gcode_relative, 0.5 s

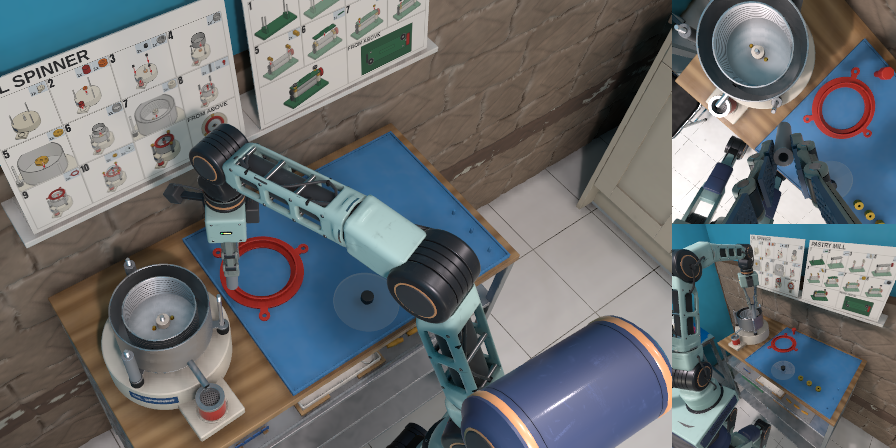R 523 44 321, 0 0 -100, 69 -72 0, 19. Base. Camera -3 525 1445, 32 -48 -82, -78 -62 6

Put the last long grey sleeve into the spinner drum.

G91 G1 X12.6 Y22.0 Z8.9 A-0.3 B0.0 C3.8 S0.1
